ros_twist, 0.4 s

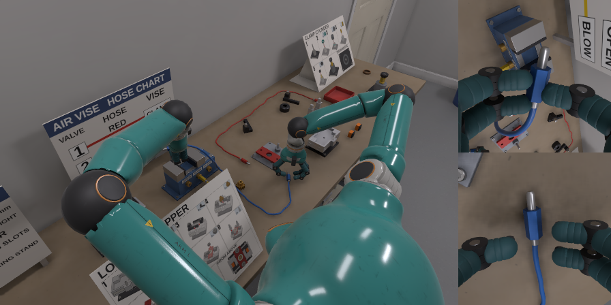R 347 -375 24, 1 -1 -100, -83 -56 0, 26, tips 0 -22 130, 12 21 131, -12 21 130. L 551 -21 280, 47 -24 -85, 79 -32 53, 6, tips 0 14 130, 12 -10 131, -12 -9 131. Base. Camera -28 376 884, 50 -55 -67, -74 -67 -1

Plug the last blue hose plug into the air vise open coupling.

right_twist: {linear: {x: -0.001, y: 0.001, z: -0.054}, angular: {x: 0.00, y: 0.00, z: 0.00}}
right_gripper: {position: 0.026}
right_thumb: {thumb_x: 0.000, thumb_y: 0.000, thumb_z: 0.000}
right_index: {index_x: 0.000, index_y: 0.000, index_z: 0.000}
right_middle: {middle_x: 0.000, middle_y: 0.000, middle_z: 0.000}
left_twist: {linear: {x: 0.000, y: 0.000, z: 0.000}, angular: {x: 0.00, y: 0.00, z: 0.00}}
left_gripper: {position: 0.000}
left_thumb: {thumb_x: 0.000, thumb_y: 0.000, thumb_z: 0.000}
left_index: {index_x: 0.000, index_y: 0.000, index_z: 0.000}
left_middle: {middle_x: 0.000, middle_y: 0.000, middle_z: 0.000}
cmd_vel: {linear: {x: 0.000, y: 0.000}, angular: {z: 0.000}}
